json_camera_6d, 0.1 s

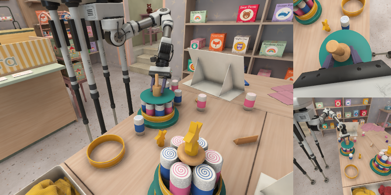R 53 -36 786, -20 97 -11, -92 -14 38, 45. Base. Camera 1274, -6 -87 -49
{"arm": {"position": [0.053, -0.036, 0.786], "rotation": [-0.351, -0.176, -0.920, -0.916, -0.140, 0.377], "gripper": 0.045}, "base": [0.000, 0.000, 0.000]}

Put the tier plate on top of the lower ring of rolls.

{"arm": {"position": [0.055, -0.027, 0.793], "rotation": [-0.351, -0.173, -0.920, -0.916, -0.139, 0.376], "gripper": 0.037}, "base": [0.000, 0.000, 0.000]}
